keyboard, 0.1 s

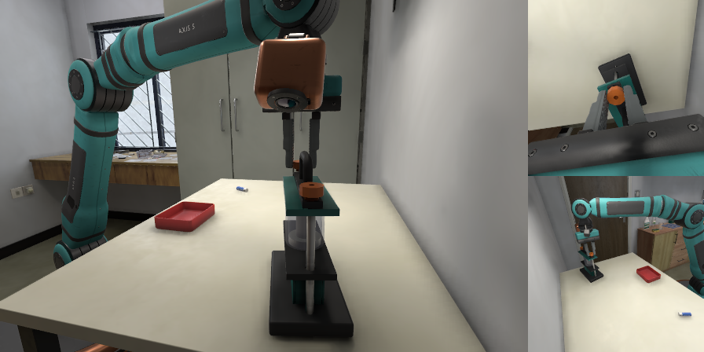R 57 68 419, 0 100 0, 98 0 -21, 24. Camera 1090, 0 22 98, 100 2 0

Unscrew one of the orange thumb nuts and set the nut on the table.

> q12 x9
